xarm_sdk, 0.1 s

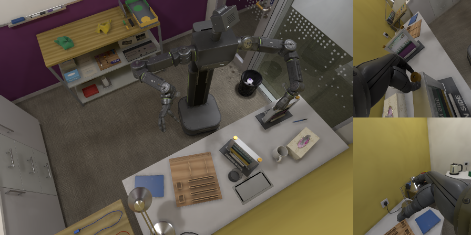R 562 -402 1296, 80 28 -53, 47 -84 27, 81, tips 13 -10 103, 18 89 104, 3 90 105, -11 90 102, -24 88 86. L 469 379 987, -1 1 -100, -53 85 1, 16, tips 13 -20 104, 12 -59 105, 5 -38 53, -8 -36 47, -18 -35 43. Base. Camera 993 -452 2291, -43 8 -90, 23 97 -2
right.set_servo_cartesian([562.1, -402.0, 1296.2, 153.4, -53.7, 51.3])
right.set_gripper_position(850)
right.move_thumb(12.6, -10.4, 103.3)
right.move_index(17.7, 89.0, 104.3)
right.move_middle(3.3, 89.6, 105.3)
right.move_ring(-10.5, 89.9, 102.2)
right.move_little(-23.6, 87.9, 85.7)
left.set_servo_cartesian([468.5, 378.6, 987.1, 179.2, -0.1, -148.3])
left.set_gripper_position(166)
left.move_thumb(13.0, -20.3, 104.1)
left.move_index(12.5, -59.4, 105.2)
left.move_middle(5.0, -37.9, 53.3)
left.move_ring(-8.2, -36.4, 47.0)
left.move_little(-18.4, -34.7, 42.6)
base.move(0.0, 0.0, 0.0)

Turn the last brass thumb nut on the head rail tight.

right.set_servo_cartesian([562.0, -401.9, 1296.3, 153.4, -53.8, 51.3])
left.set_servo_cartesian([468.4, 378.5, 987.1, 179.5, 0.1, -117.4])
left.set_gripper_position(195)
left.move_thumb(13.2, -19.0, 104.2)
left.move_index(12.5, -61.4, 105.2)
left.move_middle(5.0, -37.8, 53.4)
left.move_ring(-8.2, -36.1, 47.2)
left.move_little(-17.7, -34.0, 43.2)
base.move(0.1, -0.2, 0.0)
